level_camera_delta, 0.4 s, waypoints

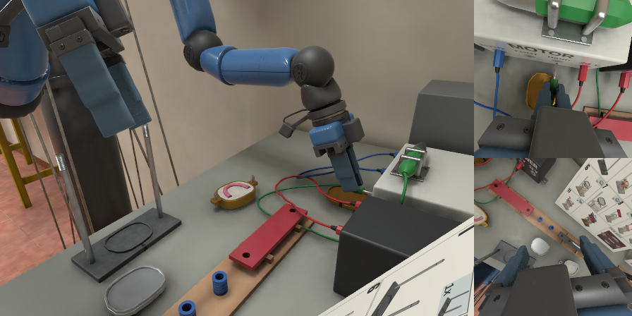R -118 95 312, 37 91 -21, 14 -27 -95, 94. L 202 298 511, 33 91 -26, -63 0 -78, 13. Base. Camera 354, -2 42 91, 100 4 0

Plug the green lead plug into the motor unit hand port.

R500500500 L513499490499500499487 B500500500
